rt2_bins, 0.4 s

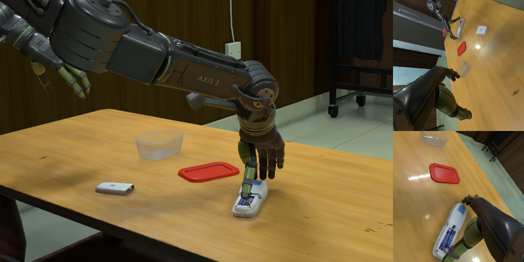R 426 -515 25, -11 -5 -99, 88 46 -12, 96, tips 15 -29 113, 21 122 113, 4 124 113, -12 125 110, -29 121 89. L 422 0 155, 50 7 -86, -16 99 -1, 88, tips 15 5 124, 24 -98 126, 6 -98 125, -10 -41 66, -22 -39 60. Camera -466 -1158 430, 73 63 -26, 65 -76 -3

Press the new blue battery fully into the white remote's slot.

0 129 128 122 128 128 128 0 128 137 132 128 125 129 128 126 129 128 128 128 128 128 128 128 128 128 128 128 128 21 128 128 128 128 128 128 128 128 128 128 128 128 128 128 128
